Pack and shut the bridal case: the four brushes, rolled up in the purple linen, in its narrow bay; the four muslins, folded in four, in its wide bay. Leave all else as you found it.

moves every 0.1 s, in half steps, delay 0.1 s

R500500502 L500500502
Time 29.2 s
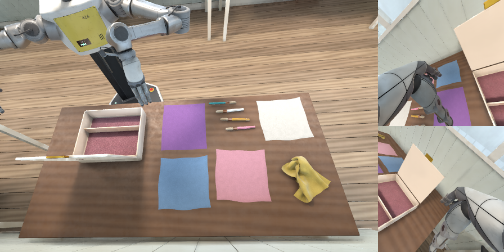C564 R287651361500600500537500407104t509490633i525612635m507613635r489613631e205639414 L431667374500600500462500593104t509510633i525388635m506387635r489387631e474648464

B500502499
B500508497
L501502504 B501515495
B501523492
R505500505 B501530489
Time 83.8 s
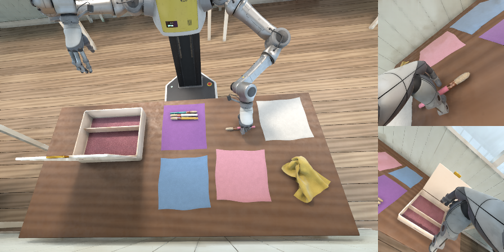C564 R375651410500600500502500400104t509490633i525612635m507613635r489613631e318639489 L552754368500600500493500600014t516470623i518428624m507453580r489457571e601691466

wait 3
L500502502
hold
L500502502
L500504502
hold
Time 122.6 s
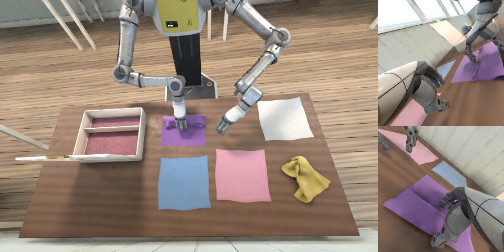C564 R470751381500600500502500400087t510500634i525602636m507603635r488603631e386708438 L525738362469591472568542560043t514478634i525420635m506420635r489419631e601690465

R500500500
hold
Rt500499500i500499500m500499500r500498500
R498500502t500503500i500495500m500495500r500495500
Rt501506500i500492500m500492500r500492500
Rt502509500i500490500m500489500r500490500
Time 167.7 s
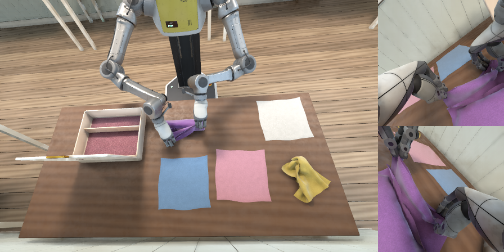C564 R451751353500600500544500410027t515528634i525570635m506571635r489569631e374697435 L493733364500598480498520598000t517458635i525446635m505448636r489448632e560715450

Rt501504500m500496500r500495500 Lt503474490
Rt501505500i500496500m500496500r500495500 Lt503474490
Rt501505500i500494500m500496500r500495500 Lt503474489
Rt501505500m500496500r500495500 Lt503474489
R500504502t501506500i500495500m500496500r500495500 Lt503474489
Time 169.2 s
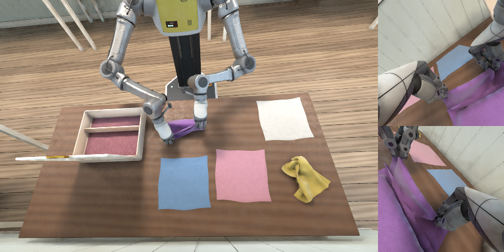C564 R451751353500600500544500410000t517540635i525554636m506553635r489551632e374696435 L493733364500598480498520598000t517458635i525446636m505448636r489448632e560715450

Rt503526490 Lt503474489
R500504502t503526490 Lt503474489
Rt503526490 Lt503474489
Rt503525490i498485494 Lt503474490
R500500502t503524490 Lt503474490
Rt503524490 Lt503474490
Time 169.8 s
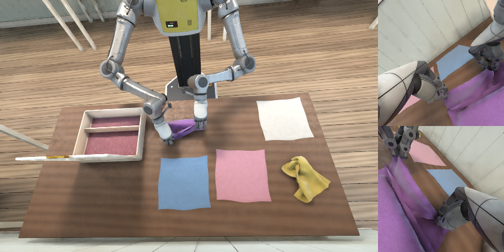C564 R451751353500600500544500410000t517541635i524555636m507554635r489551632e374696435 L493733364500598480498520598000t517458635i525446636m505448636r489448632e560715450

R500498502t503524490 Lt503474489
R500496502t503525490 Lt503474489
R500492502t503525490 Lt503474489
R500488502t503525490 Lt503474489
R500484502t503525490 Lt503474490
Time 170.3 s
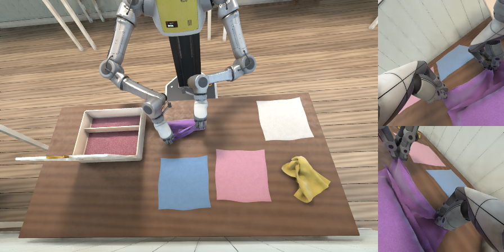C564 R451749353500600500544500410000t517541635i524555636m507554635r489551632e374696435 L493733364500598480498520598000t517458635i525446636m505448636r489448632e560715450

R499486504498502500500t503525490 Lt503474490
R497488508496504499500t503525490 Lt503474490
R496488514496506497500t503524490 Lt503474489
R496486516494508497500t503524490 Lt503474489
R496484518492510497500t503525490 Lt503474489
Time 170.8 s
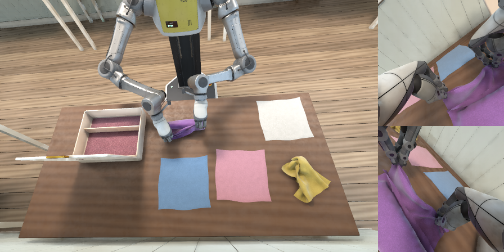C564 R450745355501600497540497408000t517541635i524555636m507554635r489551632e371697437 L493733364500598480498520598000t517458635i525446636m505448636r489448632e560715450

R496484518492510497500t503525490 Lt503474489
R494486517492510497500t503524490 Lt503474490
R493486519492510497500t503524490 Lt503474490
R495488522492510499500t503524490 Lt503474490
R495488522490510499500t503524490 Lt503474489
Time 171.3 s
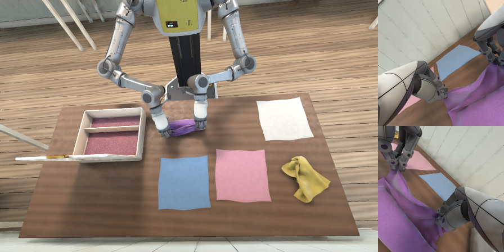C564 R449741360503599489530488405000t517541635i524555636m507554635r489551632e367700441 L493733364500598480498520598000t517458635i525446636m505447636r489448632e560715450

R495488522490508497500t503525490 Lt503474489
R493490521490508497500t503524490 Lt503474489
R494492517492508499500t503524490 Lt503474489
R496494516494506499500t503524490 Lt503474490
R499496510t503524490e494500503 Lt503474490
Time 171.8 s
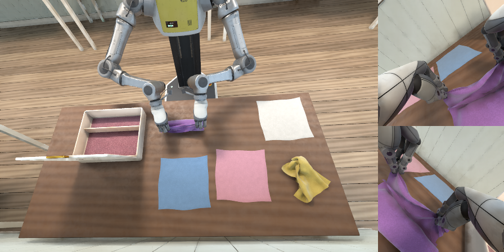C564 R448738364504598480523480405000t517541635i524555636m507554635r489551632e365705445 L493733364500598480498520598000t517458635i525446636m505448636r489448632e560715450

Rt503524490e496496499 Lt503474490
Rt503524490 Lt503474489
Rt503524490 Lt503474489
Rt503524490 Lt503474489
Rt503524490 Lt503474489
R499502504498502500500t503525490 L501502504498500500500t503474490
R499502506t503525490 L501502506t503474490
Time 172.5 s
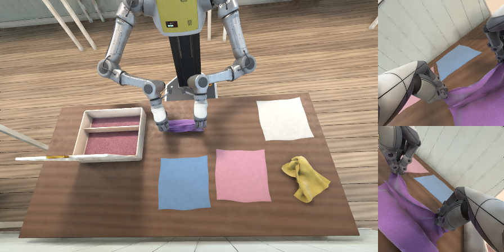C564 R447738364504598480523479405000t517541635i524555636m507554635r489551632e364705446 L493733364500598480498520598000t517458635i525446636m505448636r489448632e560715450

R499500510496502499500t503524490 L500502512496500499500t503474490
R496500514492502499500t503524490 L502502516494502499500t503474489
R496502518490504497500t503524490 L503504521492502501500t503474489
R495502520490506497500t503524490 L503506525490502501500t503474489
R495502522488506498500t503524490 L504508529490502501500t503474489
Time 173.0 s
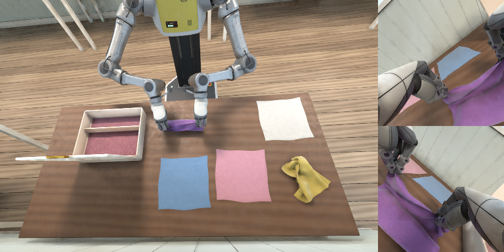C564 R446738367505596474519473406000t517541635i524555636m507554635r489551632e363709450 L493733367500597474499526597000t517458635i525446636m505448636r489448632e563719454

R495502522488506498500t503524490 L504508529490502501500t503474490
R495504522488506498500t503524490 L504510529488502498500t503474490
R495506522488506498500t503524490 L502510529488502498500t503474490
R495506522486504498500t503524490 L502512529488502500500t503474489
R497508520486504498500t503524490e495518523 L502512527486502500500t503474489
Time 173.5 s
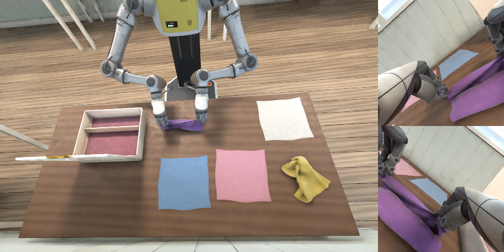C564 R445738372505593463513462408000t517541635i524555636m507554635r489551632e362715457 L494735374500593464501536593000t517458635i525446636m505448636r489448632e566724463

R497510520488504498500t503524490 L502514527486502500500t503474489
R495510520488504498500t503524490 L502516527486502500500t503474489e516514530
R495510520486502498500t503524490 L503518525486500500500t503474490
R497508520486502498500t503524490 L503518525486500500500t503474490
R497510520488504498500t503524490 L503520523486502500500t503474490
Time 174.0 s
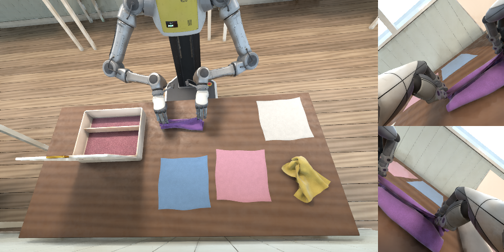C564 R444740377506587451510451413000t517541635i524555636m507554635r489551632e361721464 L494739381499588452502548588000t517458635i525446635m505448636r489448632e569729472

R496512518488504498500t503524490 L503520523486502500500t503474489
R496512516488502500500t503524490 L503518521488500500500t503474489
R496510514490502501500t503524490 L504514517490500501500t503474489
R497506510492502499500t503524490 L505510511t503474489
R497506506t503524490 L503508506496500499500t503474489
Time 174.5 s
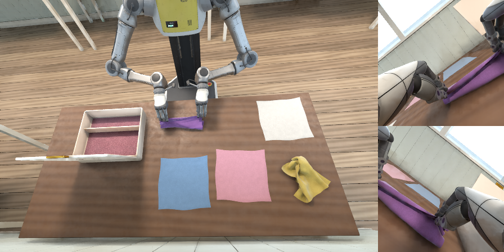C564 R444742381505582443507442419000t517541635i524555636m507554635r489551632e361726470 L494743386498582442502558582000t517458635i525446636m505448636r489448632e571732479

R495504503498500500500t503524490 Lt503474490
Rt503524490 Lt503474490
Rt503524490 L504502501t503474490
R498500500t503524490 Lt503474489
Rt503524490 Lt503474489
Rt503524490 Lt503474489
Rt503524490 Lt503474489
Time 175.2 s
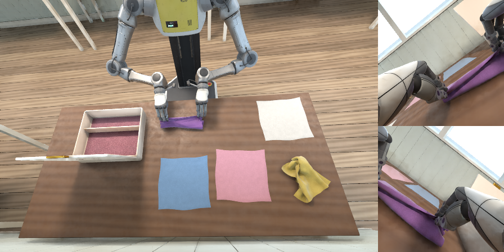C564 R444742381506581441507441420000t517541635i524555636m507554635r489551632e361726471 L494743386498581441503559581000t517458635i525446636m505448636r489448632e571733480

Rt503524490 Lt503474490
Rt503524490 Lt503474490
Rt503524490 Lt503474490
Rt503524490 Lt503474489
Rt503524490 Lt503474489
Rt503524490 Lt503474489
Rt503524490 Lt503474489
Rt503524490 Lt503474490
Rt503524490 Lt503474490
Rt503524490 Lt503474490
Rt503524490 Lt503474489
Rt503524490 Lt503474489
R497502504t503524490 L504502503498500500500t503474489
R497502508498502502500t503524490 L503502506t503474489
R498502514t503524490 L502504512498500500500t503474490
R499502518498502500500t503524490 L502506516498500500500t503474490
R499504518496502499500t503524490e499504510 L499508518496500499500t503474490
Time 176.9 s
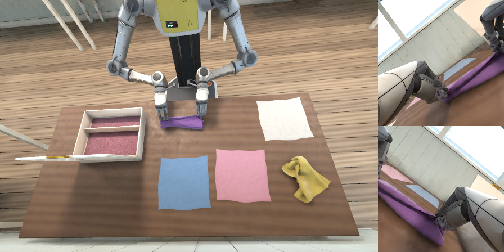C564 R444742383505580440507440420000t517541635i524555636m507554635r489551632e361727473 L494744388498580440503560580000t517458635i525446636m505448636r489448632e571733482

R499506518496502501500t503524490 L500510516496500499500t503474489
R499508518496502501500t503524490 L500514516496500499500t503474489
R499508518496500499500t503524490 L500516514496500499500t503474489e503504510
R499510518496500499500t503524490 L500514512496498499500t503474490e503502508
R500510516t503524490 L501512510496500499500t503474490
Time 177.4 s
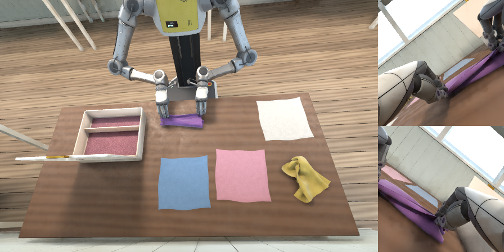C564 R444744387504578437506437422000t517541635i524555636m507554635r489551632e361729476 L494746391498578437503563578000t517458635i525446636m505448636r489448632e571735486

R500508512498500500500t503524490 L501510508t503474490
R501506508t503524490 L501508506498500500500t503474489
Rt503524490 Lt503474489
Rt503524490 L500502502t503474489
Rt503524490 Lt503474490
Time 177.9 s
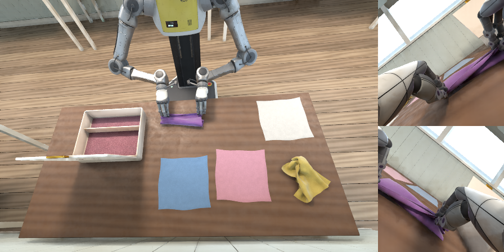C564 R444745390504577436505436423000t517541635i524555636m507554635r489551632e361730478 L494748393498576435503565576000t517458635i525446636m505448636r489448632e572735488

Rt503524490 Lt503474490
Rt503524490 Lt503474490
R499502504t503524490 L499500506t503474489
R501504506t503524490 L501500510t503474489
R501504508t503524490 L500502514t503474489
R501504508t503524490 L500502516t503474490
R501504508498500500500t503524490 L498502516502500502500t503474490
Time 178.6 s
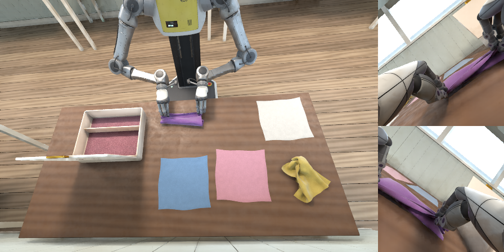C564 R445746391504577436506436423000t517541635i524555636m507554635r489551632e361730479 L494748395498576435503565576000t517458635i525446636m505448636r489448632e572736489

R501504508t503524490 L498502516t503474490
R501504508t503524490 L499500518500500500500t503474489
R501504508t503524490 L500500516t503474489
Rt503524490 L498502512t503474489
R499502504t503524490 L499502508t503474490
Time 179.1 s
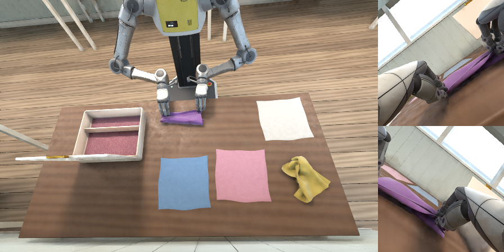C564 R445747393504576436505435424000t517541635i524555636m507554635r489551632e361731480 L493748399498577436502564577000t517458635i525446635m505448636r489448632e572737492

R499502504t503524490 Lt503474490
Rt503524490 Lt503474490
Rt503524490 L500500502t503474490
Rt503524490 Lt503474489
R500500500t503523491i498486495m499495498r500501500 Lt503475490i496513495
R500498498t502516495i499492497m499499499r500504500 L500498500t502483493i498506497m501502497r500497500
R500498498t501507498i500499499m499502500r500506500 L500498498t501491497i500502499m501499498
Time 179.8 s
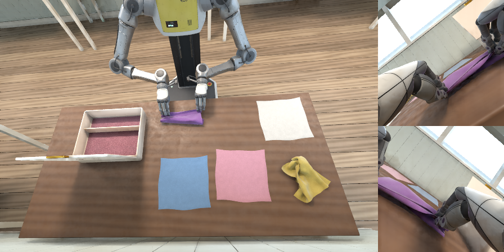C564 R445747393504576436505435424000t517541635i524555636m507554635r489551631e361731480 L493748399498577436502564577000t517458635i524445636m505448636r489448632e572737492

R500498498t500499500i501509501m500508501r500510500 L501496496t500501499i501494500m501494499r500492500
R501496496t500502500i501506501m500504501r500504500 L501496496t500499500i500500499m500497500r500496500
R501496496t500499499i501511500m500506500r500505500 L499496496t499503500i499497499m500494500r500494500
R500498498t499495499m500506500r500506500 Lt499507500i499494499m500492500r500493500
R500498500t499492499i500507498m500508500r500508500 L500498500t499509500i500491500m500491500r500491500
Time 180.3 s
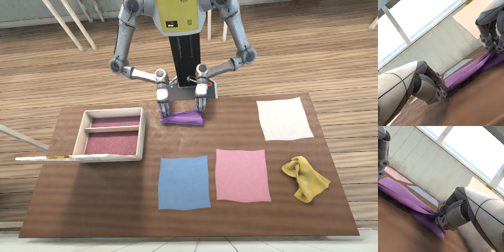C564 R445746391504576436505435424003t517541634i525561637m506560635r489561631e362731479 L493747398498577436502564577001t517458635i525441635m506440635r489440632e571737491

Rt500499500i500498499m500499500r500499500 Lt500501500i500499500m500500501r500499500
R501498504t500499501i500499500m500499500r500501500 L499500504t500501500i500499500m500500501r500499500
R501498510t500498500i500503500m500502500r500503500e494496497 L499500506t500502500i500498500m500499500r500498500e505498497
R500494516502500500500t499495500i500506500m500506500r500506500 L501496510502500500500t499505500i500495500m500495499r500495500
R499490518504500501500t500499500i500501500m500502500r500501500 L502492514t500501500i500499500m500499499r500499500
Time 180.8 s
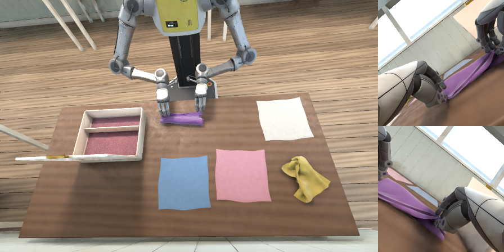C564 R445745392504576436506436424014t516536634i525565635m506565635r489567631e361730479 L493747399498577436502564577014t516464634i525434635m507435636r489434632e572736491

R501488522506500501500t500498500i500502500m500502500r500502500 L503492521502500500500t500503500i500498500m500497500r500497500
R503484523508500501500t500498500i500502500m500502500 L503490521504500499500
R506484517510500499500t499494500i500506500m500506500r500506500 L508488517504502499500t499505500i500495500m500495500r500495500
R507486509512502500500t500499500i500501500m500501500r500501500 L514486512504506499500t500501500i500498500m500499500r500499500
R509486505514502502500t500497500i500503500m500503500r500503500 L525486506506512499500t499504500i500496500m500496500r500497500
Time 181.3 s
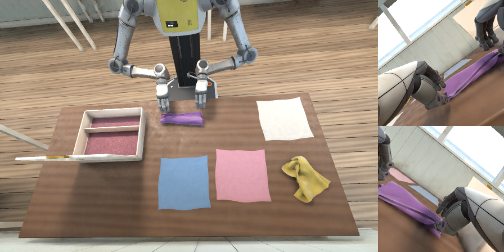C564 R446741397505581442506442419024t515530634i525571635m506571635r489572631e362730478 L494744403497579439504561579023t515469634i525430635m507430635r489429632e575735492

R511484506514502502500r500501500 L535484497508516499500t500501500i500499500m500499500r500499500
R512484504514504502500t499495500i500505500m500505500r500505500 L538484491508516499500t499504500i500496500m500495500r500495500e564448487
R512484502514504502500t500499500i500501500m500501500r500501500 L538484489508518499500t500501500i500499500m500499500r500499500
R512486500516502500500t499496500i500503500m500503500r500504500 L540482487508518499500t499504500i500496500m500496500r500496500
R512486500516502500500t500499500i500501500m500501500r500501500 L540484487508518499500t500502500i500499500m500499500r500499500
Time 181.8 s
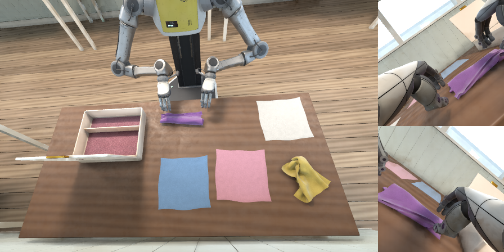C564 R449737398502588453504453412030t515528634i525574635m506574635r489575631e368730472 L504739401489584446517555582030t515472634i525427635m507426635r489426632e592721490

R512486498514504502500t499495500i500505500m500505500r500505500 L536486485508520499500t499504500i500496500m500497500r500497500
R512488498516504502500t500499500i500501500m500501500r500501500e527494465 L535488479506520499500t500501500i500499500m500499500r500499500
R517488496516504500500t499496500i500504500m500504500r500504500e529492466 L530492474505518497500t500502500i500498500m500498500r500498500
R517492492514504500500t500499500i500501500m500501500r500501500 L524498471505520497500
R518494490514504500500t499496500i500505500m500505500r500504500 L521502467504520499500
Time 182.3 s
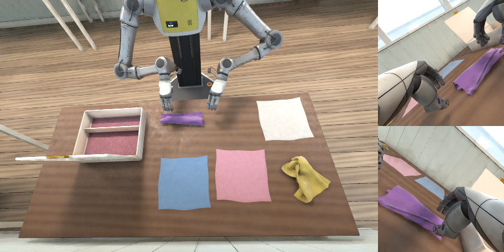C564 R453734397501594467501467406039t514523634i525578636m506578635r489579631e376729464 L513736396482587454533549581036t514475634i525423635m507423635r489423632e604704486

R520494489514504500500t500499500i500501500m500501500r500501500 L519504464504520501500
R522496487514504500500t499496500i500504500m500504500r500504500 L519504462502520498500
R522498485514504500500t500499500i500501500m500501500r500501500 L519502462502520498500
R522498485514504500500t499495500i500504500m500504500r500504500 L517502462502520498500
R524496485514504500500t500499500i500501500m500501500r500501500 L519504462502520498500
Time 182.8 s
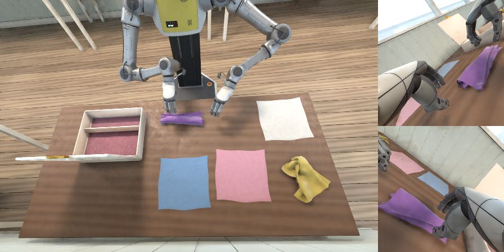C564 R459733394500598481497481402046t514520634i525582636m507582635r489583632e386728456 L518737385475589461549546574037t514476634i525423635m507423635r489422632e608692480

R522498485514504500500t499496500i500504500m500504500r500504500 L519504462502520498500
R522498485512504500500t500499500i500501500m500501500r500501500 L517502464504520499500
R522498485512504500500t499496500i500504500m500504500r500504500 L517502464504518499500
R520498487512504500500t500499500i500501500m500501500r500501500 L517502466502516498500
R518498490510502499500t499496500i500504500m500504500r500504500 L514502472502516498500
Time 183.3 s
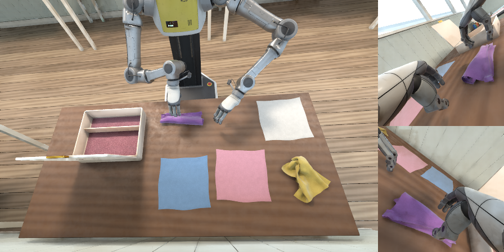C564 R465732390499600494494494400055t513516634i525586636m507587635r488587632e397725450 L523738375470590469562543565037t514476634i525423635m507423635r489422632e607679469

R513498492508502499500t500499500i500501500m500501500r500501500 L511500479502512498500
R507500495t499495500i500504500m500504500r500504500 L506500487500506500500
R504500499502502500500t499493500i500506500m500506500r500506500 L503500492500504500500
Rt498490500i500510500m500509500r500510500 L500500498
Rt498489499i500511500m500511500r500511500
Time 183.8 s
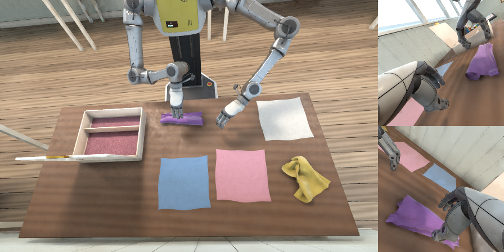C564 R468732388499600500492500400067t512509634i525592636m507592635r488593632e401724448 L525738370468590472568543560037t514476634i525423635m507423635r489422632e606673464

hold
hold
hold
hold
hold
L495500503
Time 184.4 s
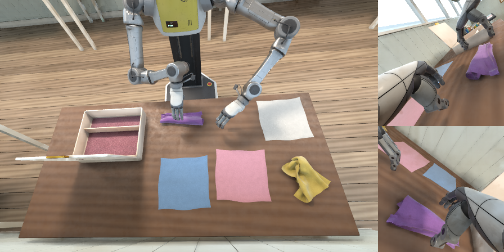C564 R468732388499600500492500400086t510500634i525602636m507602635r488602632e401724448 L525738370468591472568542560037t514476634i525423635m507423635r489422632e606673464

hold
L498502502
hold
Rt500501500 L500500502
hold
R498502502502500498500t500502500
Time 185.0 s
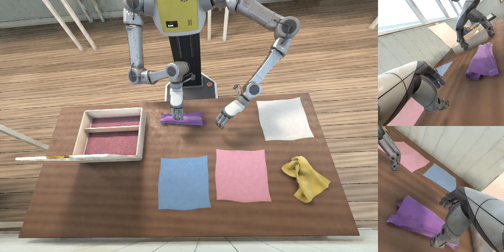C564 R468732388499600500492500400085t510500634i525602636m507602635r488602632e401724448 L525738370468591472568542560037t514476634i525423635m507423635r489422632e606674464

Rt500503501r500498500e497496495
R500504502504498501500t500507501i499497500m500498500r500496500
R500504502506498501500t500503500i500499500r500499500
R499504504508500499500i500496500m500495500r500497500
R499504504508500499500t500501500i500496500m500495500r500496500
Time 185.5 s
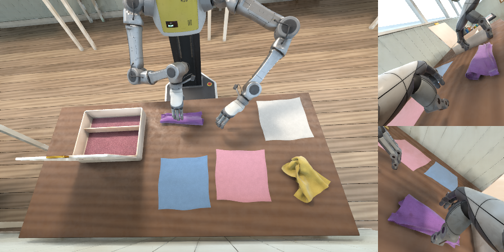C564 R468733389500600505492505400078t511505634i525600636m507599635r488600632e401723448 L525738370468591472568542560037t514476634i525423635m507423635r489422632e606673464

R499504504508500499500t500502500m500495500
R500504502508500499500t501504500i500496500m500495500r500495500
R500504502508500499500i500496500m500496500r500496500
R499506504508500499500t501504500i500496500m500495500r500495500
R499506504508500499500t501504500i500496500m500496500r500496500
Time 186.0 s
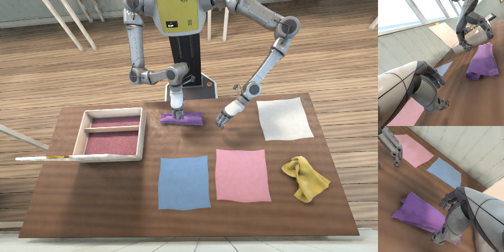C564 R468734389501599513492513401067t512509634i525593636m507592636r488592632e403723447 L525738370468591472568542560037t514476634i525423635m507423635r489422632e606673464

R499506504508498499500t501504500i500496500m500495500r500496500
R500504502508498499500t501504500i500495500r500496500
R499504504508500499500t501504500i500496500m500496500r500496500e501494494
R499504504508500499500t500501500i500499500m500499500r500496500e495490489
R500506502508500499500t500507500i500497500m500497500r500496500e495490491
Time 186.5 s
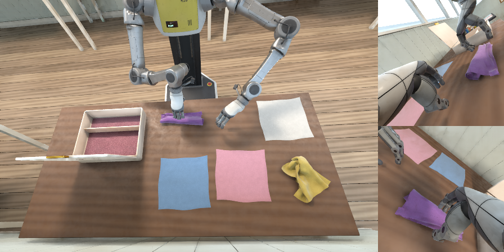C564 R469735390501598520493520402056t513515634i525587636m507586636r489587632e404722447 L525738370468591472568542560037t514476634i525423635m507423635r489422632e606673464

R500504502508500499500t500501500i500498500r500498500
R497504504508500499500t501504500i500495500m500495500r500496500
R499504504508500499500t501504500i500495500m500495500r500496500e495492491
R500504502508500499500i500495500m500495500r500495500e493490489
R498504502506498499500t501504500i500495500m500496500
